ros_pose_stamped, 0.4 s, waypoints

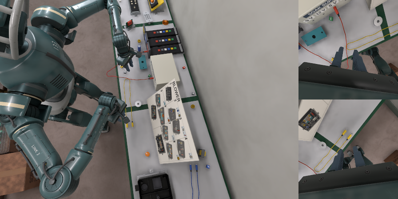R 390 -158 184, 12 -5 -99, -42 -91 0, 28. L 397 158 184, 14 -6 -99, -43 -90 -1, 28. Base. Camera 528 -333 948, 1 35 -94, 100 7 3
right_pose: {position: {x: 0.3897, y: -0.1581, z: 0.1838}, orientation: {x: 0.974, y: -0.216, z: 0.063, w: 0.012}}
right_gripper: {position: 0.0276}
left_pose: {position: {x: 0.3972, y: 0.1581, z: 0.1835}, orientation: {x: 0.972, y: -0.222, z: 0.073, w: 0.013}}
left_gripper: {position: 0.0276}
base: {forward: 0.0000, left: 0.0000, turn_left: 0.000}

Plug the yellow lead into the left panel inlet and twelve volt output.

right_pose: {position: {x: 0.3899, y: -0.1577, z: 0.1838}, orientation: {x: 0.974, y: -0.216, z: 0.063, w: 0.013}}
left_pose: {position: {x: 0.3975, y: 0.1586, z: 0.1832}, orientation: {x: 0.972, y: -0.222, z: 0.072, w: 0.013}}
base: {forward: 0.0022, left: -0.0208, turn_left: 0.000}
